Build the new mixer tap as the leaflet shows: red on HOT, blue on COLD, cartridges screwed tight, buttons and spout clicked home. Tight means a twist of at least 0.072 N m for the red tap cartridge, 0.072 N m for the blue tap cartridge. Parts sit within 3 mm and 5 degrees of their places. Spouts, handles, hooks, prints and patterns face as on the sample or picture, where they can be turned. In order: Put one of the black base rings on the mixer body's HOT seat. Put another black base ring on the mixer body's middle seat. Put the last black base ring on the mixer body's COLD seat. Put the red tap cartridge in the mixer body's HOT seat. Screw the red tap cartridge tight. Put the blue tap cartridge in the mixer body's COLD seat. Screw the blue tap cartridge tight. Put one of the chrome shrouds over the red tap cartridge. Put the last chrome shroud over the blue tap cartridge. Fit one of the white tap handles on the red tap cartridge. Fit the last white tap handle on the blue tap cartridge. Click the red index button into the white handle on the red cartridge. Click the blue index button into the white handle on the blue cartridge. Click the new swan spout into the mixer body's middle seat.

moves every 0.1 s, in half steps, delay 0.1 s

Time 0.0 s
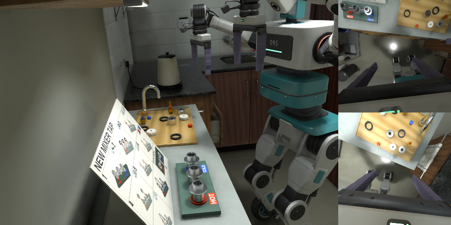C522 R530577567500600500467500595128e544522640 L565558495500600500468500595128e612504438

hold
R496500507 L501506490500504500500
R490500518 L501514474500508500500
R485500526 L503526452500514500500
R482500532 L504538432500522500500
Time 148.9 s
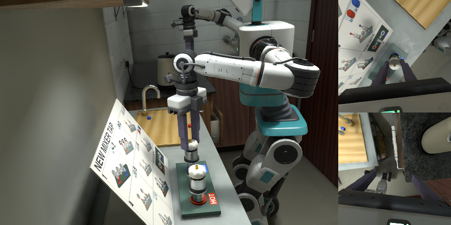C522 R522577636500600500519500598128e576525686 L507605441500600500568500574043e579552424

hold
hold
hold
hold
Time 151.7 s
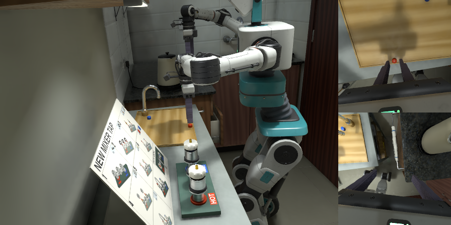C522 R521577636500600500519500598128e576526686 L511623528501600500496500600035e522548455

hold
hold
hold
L498514499
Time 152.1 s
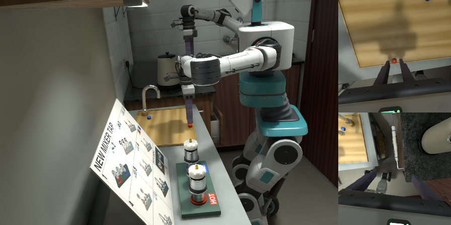C522 R521577636500600500519500598128e576526686 L511623528501600500496500600035e522549454

L498528499
L498528499
L498520499
L500510500
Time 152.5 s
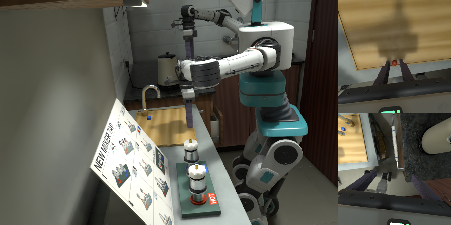C522 R521577636500600500519500598128e576526686 L511628528501600500496500600035e522551455

L500504500
hold
L500500500500500500474
hold
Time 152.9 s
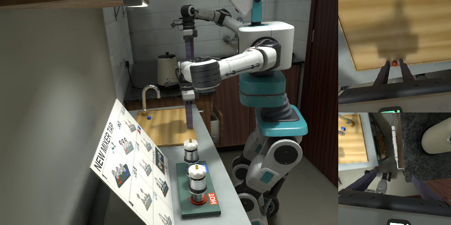C522 R521577636500600500519500598128e576526686 L511629528501600500497500600035e522552455

hold
hold
hold
hold
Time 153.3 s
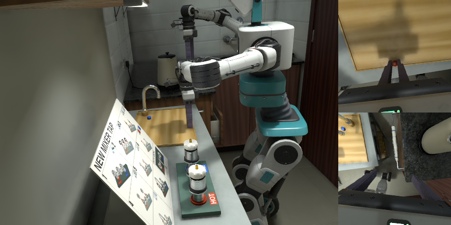C522 R521577636500600500519500598128e576526686 L511629528501600500496500600019e522552455

L501492498
L502476494
L503464476
L507458447e540480455
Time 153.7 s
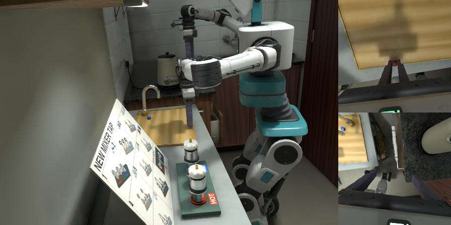C522 R521577636500600500519500598128e576526686 L511625527500600500497500600019e523551454

L511460424e561482437
L514466408e580488427
L514470400
L515472398
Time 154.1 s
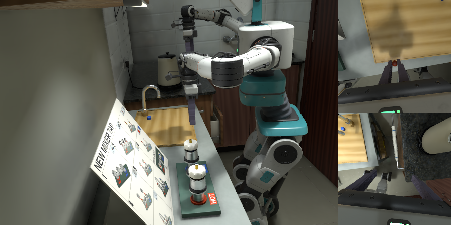C522 R521577636500600500519500598128e576525686 L513617509500600501497499600019e536547440

L516474397
L515476396
L513474397
L513474397
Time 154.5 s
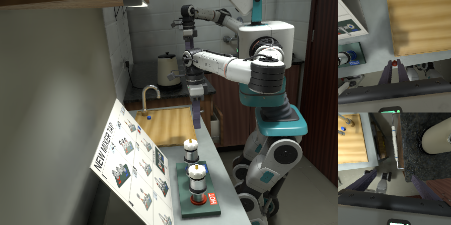C522 R521577636500600500519500598128e576525686 L517611487500600501497499600019e559549428

L513476397
L515476396
L512476396e573520495
L511474397
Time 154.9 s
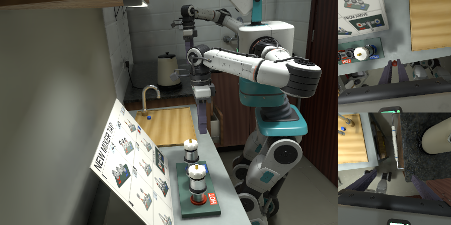C522 R521577636500600500519500598128e576525686 L520606464500600501496499600019e580552424

L508476397497500500500
L503476396e540492500
L499474395e527476500
Re500500500 L493474396e516466500
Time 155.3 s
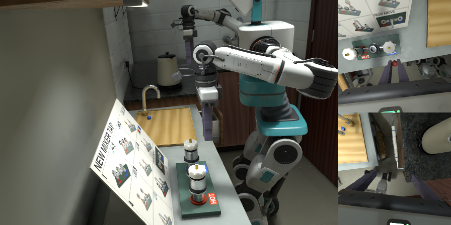C522 R521577636500600500519500598128e576525686 L521600441500600501497499600019e591554424

L484476398e499466502
L471476400e477478499
L457478406
L445482417
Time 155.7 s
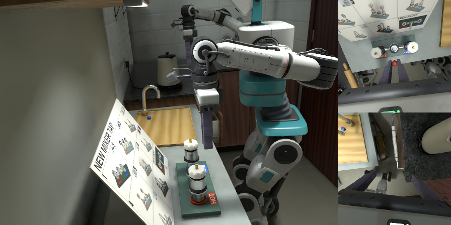C522 R521577636500600500519500598128e576525686 L517594419500600501496499600019e590547424

L446490431
L457498449
L470504468
L483508485
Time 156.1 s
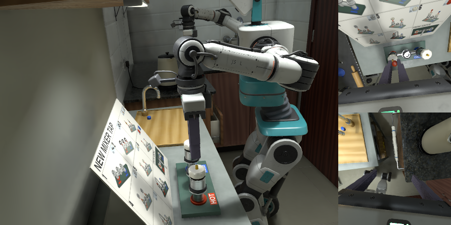C522 R521577636500600500519500598128e576525686 L508593405501600501497499600019e577547424

L493508496
hold
hold
hold
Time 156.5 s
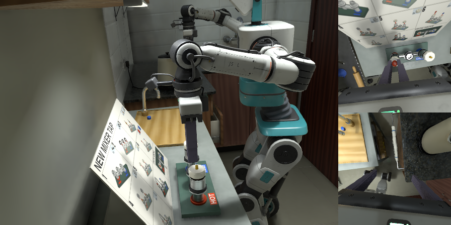C522 R521577636500600500519500598128e576525686 L506594404500600500497500600019e575547424

L507514501
L516524500502500501500
L513524501
L503520500
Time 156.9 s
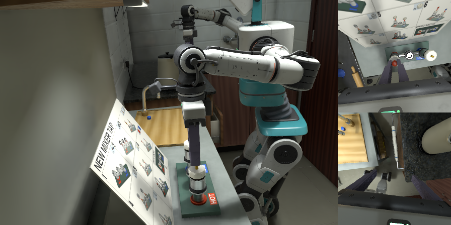C522 R521577636500600500519500598128e576525686 L509597404500600500496500600019e578547424

L499522502
L500524500
L500524500
L500532500
